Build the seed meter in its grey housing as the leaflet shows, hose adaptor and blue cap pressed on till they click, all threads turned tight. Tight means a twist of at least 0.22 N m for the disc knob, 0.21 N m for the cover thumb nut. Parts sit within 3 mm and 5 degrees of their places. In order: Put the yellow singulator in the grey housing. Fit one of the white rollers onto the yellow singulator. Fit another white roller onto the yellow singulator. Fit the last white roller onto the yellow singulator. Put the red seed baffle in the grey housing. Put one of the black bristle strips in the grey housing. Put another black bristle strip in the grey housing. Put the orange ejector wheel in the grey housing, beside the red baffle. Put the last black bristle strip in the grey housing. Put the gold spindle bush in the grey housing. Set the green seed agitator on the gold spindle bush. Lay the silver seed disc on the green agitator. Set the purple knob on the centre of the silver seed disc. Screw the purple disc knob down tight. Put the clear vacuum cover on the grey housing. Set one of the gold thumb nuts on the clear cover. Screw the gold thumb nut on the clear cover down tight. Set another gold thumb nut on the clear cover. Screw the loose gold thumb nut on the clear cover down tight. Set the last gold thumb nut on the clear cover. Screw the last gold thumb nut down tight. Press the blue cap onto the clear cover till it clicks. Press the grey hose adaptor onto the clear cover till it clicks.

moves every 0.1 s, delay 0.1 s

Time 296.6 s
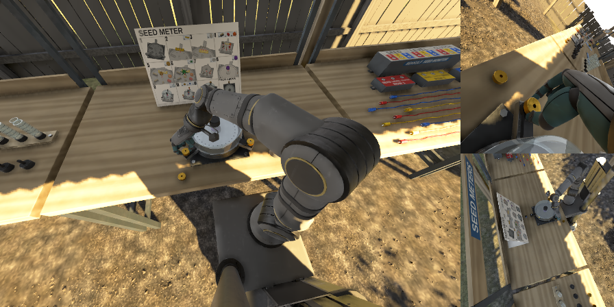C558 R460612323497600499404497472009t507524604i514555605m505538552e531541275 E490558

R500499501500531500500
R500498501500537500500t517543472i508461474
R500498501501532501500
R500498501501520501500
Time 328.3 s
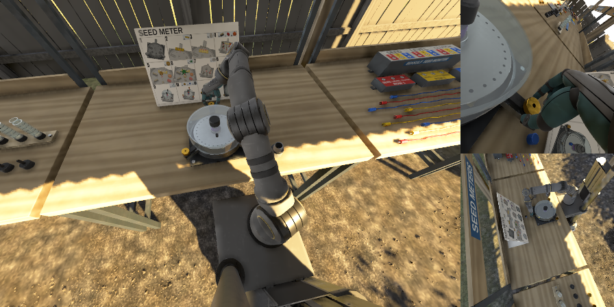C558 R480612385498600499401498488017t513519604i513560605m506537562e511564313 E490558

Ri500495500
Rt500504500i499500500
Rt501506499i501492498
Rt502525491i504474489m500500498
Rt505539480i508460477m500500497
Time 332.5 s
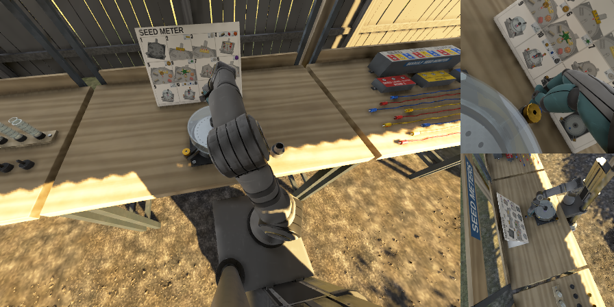C558 R478612385498600503450497587000t524561586i514545603m506538553e505551286 E490558

Ri508467473
Rt495497503i507468473
Ri506470474
Ri506471475
Rt495496504i504473478m500501499
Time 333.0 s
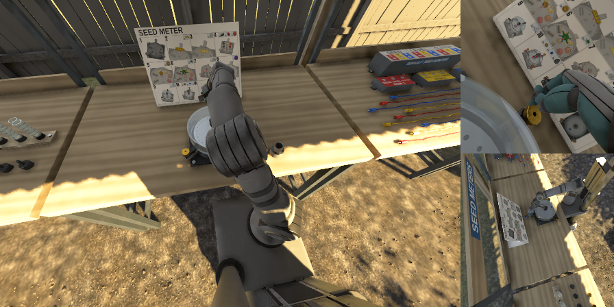C558 R477612386498600503450496587000t524560587i515542601m506538553e504551286 E490558

Rt497493505i503477481m500500498
Rt496486510i500486490m500500501
Rt494470516i495507500m500499505
Rt493460518i493523503m500499506
Rt490458515i491525502m500500505
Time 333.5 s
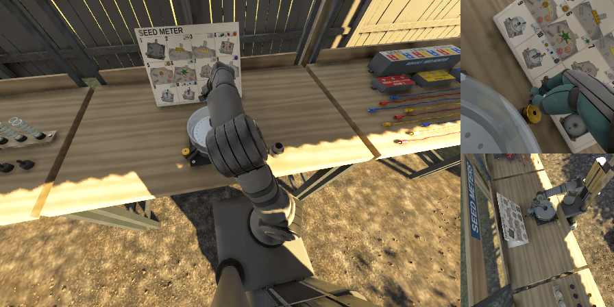C558 R477612386498600503451497587000t525547596i515547602m506537555e503551287 E490558

Rt492469506i495520501m500500503
Rt489474503i497507500m500500505
Rt492487499i499499500
Rt497499499
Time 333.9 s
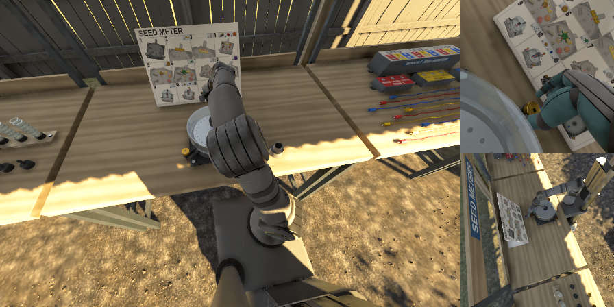C558 R478612385498600503450497587030t515510605i511569604m506537561e503551287 E490558

Rt500505500i500497501
Rt500506500i500498500
Ri500498500
Ri501498500
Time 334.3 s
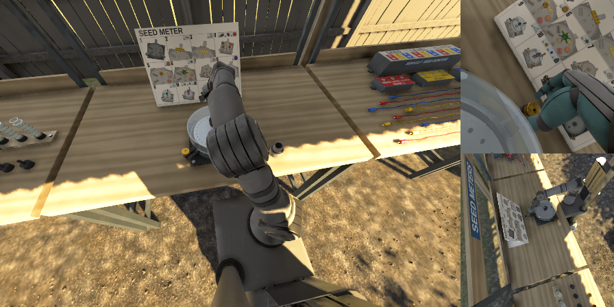C558 R478612385498600503450497587025t513514605i511565605m506537562e503551287 E490558

hold
Rt500501500
hold
R502499500500498500500
R506499498500486500500
R511498496500474500500t499501500
R511498496500475500500
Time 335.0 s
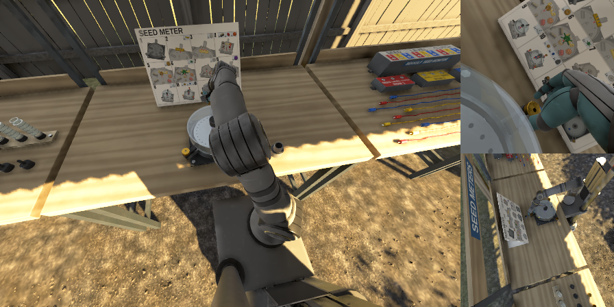C558 R478612385498600502443497582023t513515605i512564605m506537562e504551287 E490558

R507497498500485500500
hold
hold
R500500500
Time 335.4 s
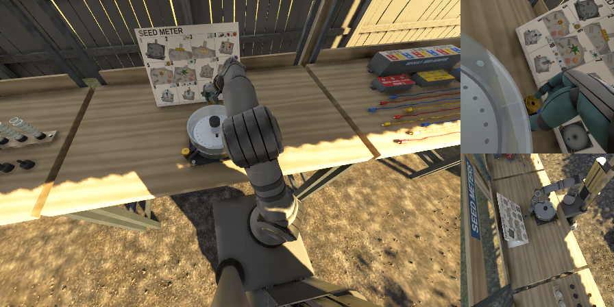C558 R480611384498600502429497571022t512516605i512564605m506537562e509550290 E490558

Ri501499501
hold
hold
R500501500i500499500
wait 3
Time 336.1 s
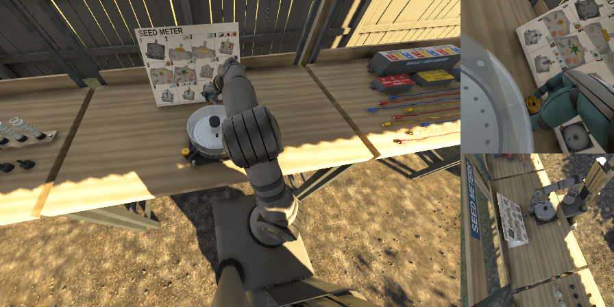C558 R480612384498600502429497571022t512516605i513563606m506537562e509550290 E490558

R500500502
R499501504t500503500i500495500
R499501504t500506500i500493500
Ri500493500
Rt500505500i500493500
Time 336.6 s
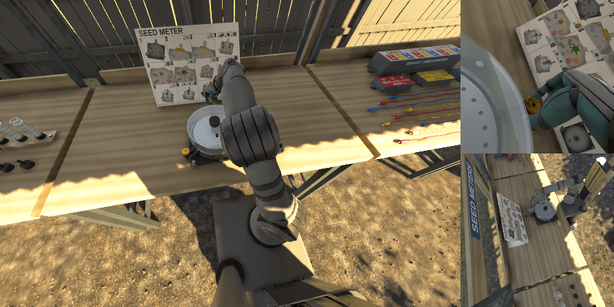C558 R480612385498600502429497571016t513519605i513559606m506537562e508550291 E490558

Rt500505499i500499499
Rt501509498i501489497
Rt503526490i505471488m500500498
Rt506540479i509458475m500500497
R501499501499502500500t507543473i510456469
R501499501499513500500t508544473m500500497
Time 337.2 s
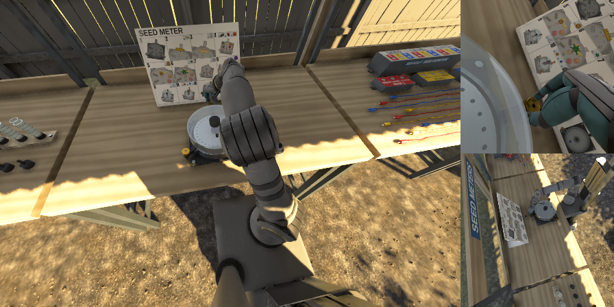C558 R480612385498600502430497571010t511524604i513556605m506537560e508550291 E490558

R501499501500524500500t508543473i510456469e488500484
R501499500500533500500m500500497
R501499501500534500500
R502499502500526500500
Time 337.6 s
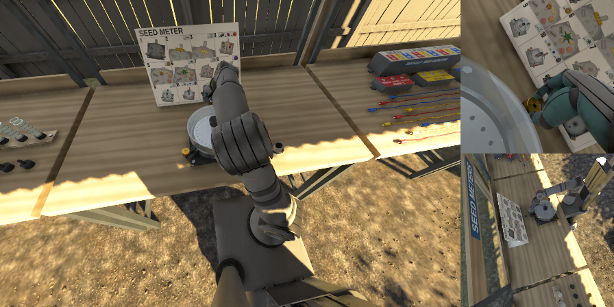C558 R479612385498600502450498587009t506525603i514556605m506537557e505550287 E490558

Rt516541474m500500498
hold
Rt520541474i508457471m500500498
hold
Rt520542473m500500498
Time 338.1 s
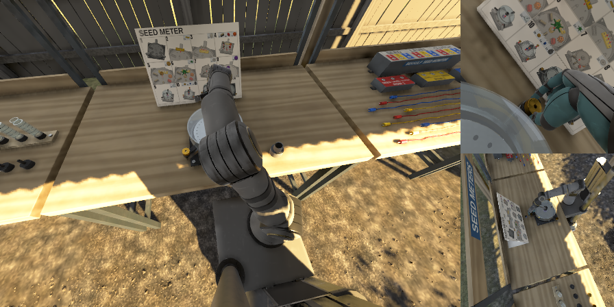C558 R479612385499600502465498594008t503526603i515555605m506537554e501552284 E490558

hold
Rt521542473m500501499
hold
Rt522542472i509457471
hold
hold
Rt522543471
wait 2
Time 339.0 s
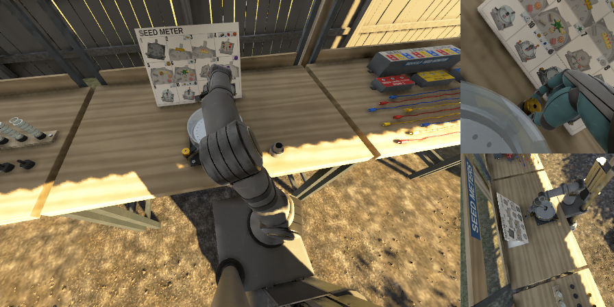C558 R480612385499600502465498594009t506525603i514555605m506538553e501552284 E490558

Rt516542471i511459473
hold
R496499499500504500500
R496500499500519500500
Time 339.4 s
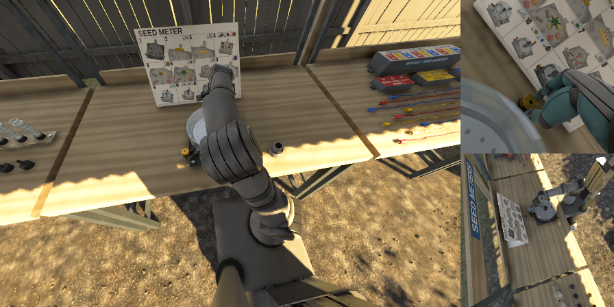C558 R481612385499600502466498594008t512526604i513555605m506538553e500552284 E490558

R495499499500533500500
R492499498500531501500t507538475i510460472
R485497498501518501500t505534476i507472478
hold
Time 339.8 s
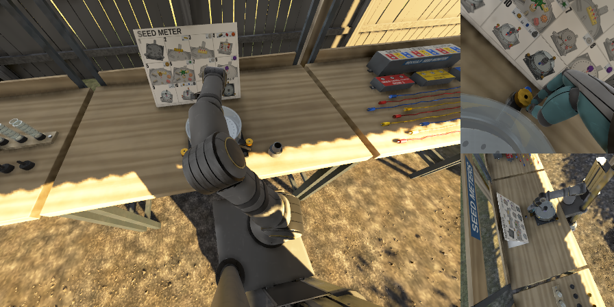C558 R483613385501600502494498600000t515535601i515538600m506538553e491557281 E490558

R484498499t509530479i507473478
Rt509528480i507472476
Rt509522484i507473477
Rt509518488i506477481
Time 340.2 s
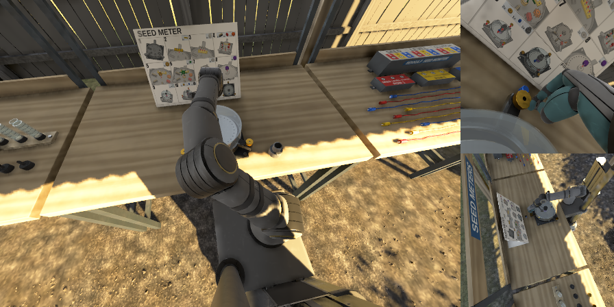C558 R483613386501600503499497600000t509547596i516535600m506538553e489559280 E490558

Rt506498501i501495496m500498503
Rt505474509i498520504m500497507
Rt503467509i497528505m500499505
Rt503470507i498531504m500500503
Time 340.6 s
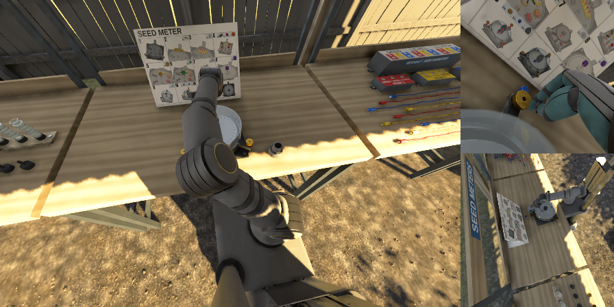C558 R483612385501600503499497600000t508542598i515540601m506536558e489559280 E490558

Rt504479504i498531503m500500504
Rt502490501i499528501
Rt503493501i500506500
R501499500500492500500t501498500i500494500e506495501
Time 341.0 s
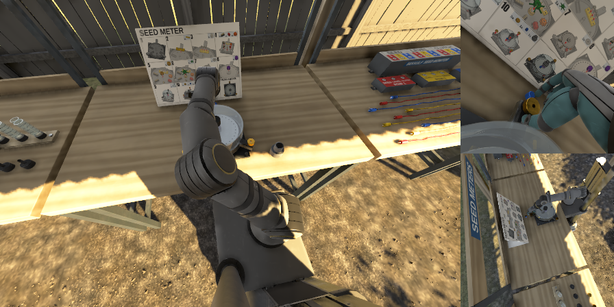C558 R480612385500600502499498600026t512516604i513573605m506537562e490559280 E490558

R501500500500478500500t501499500i500490501
R502500500499465500500
R503500499500458501500i500496500
R502499499500464501500t498498500i500498500
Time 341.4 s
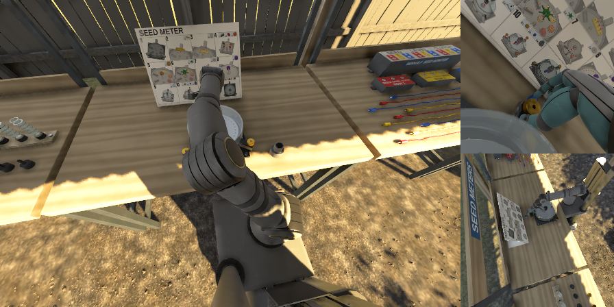C558 R480612385500600501473499596021t514517604i513564605m506537562e500553284 E490558

R501498499501477501500
R500498500
hold
hold
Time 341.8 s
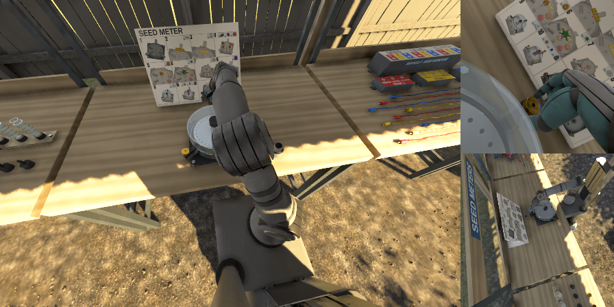C558 R480612385499600502449498586022t512515604i513563605m506537562e506550287 E490558

Rt500501500
hold
R501499501
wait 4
R500500500t500502500i500497500
Rt500505500i500495500
Ri500495500
